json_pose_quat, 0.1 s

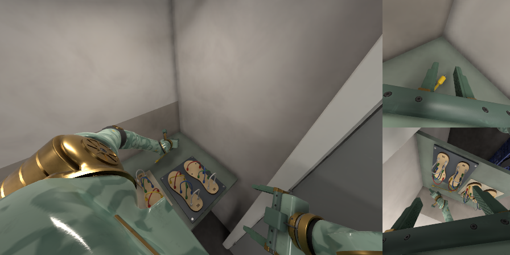R 310 37 306, 18 63 -76, -83 -32 -46, 100. L 465 611 59, 74 43 -52, 55 -83 11, 31. Base. Head 46 39. Camera 91 62 707, 54 56 -63, 72 -70 0
{"right": {"position": [0.310, 0.037, 0.306], "rotation": [0.335, -0.808, 0.477, 0.088], "gripper": 0.100}, "left": {"position": [0.465, 0.611, 0.059], "rotation": [0.096, -0.826, -0.276, -0.482], "gripper": 0.031}, "base": [0.000, 0.000, 0.000], "head": [0.799, 0.682]}

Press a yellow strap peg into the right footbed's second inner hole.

{"left": {"position": [0.466, 0.612, 0.051], "rotation": [0.141, -0.821, -0.243, -0.496]}}
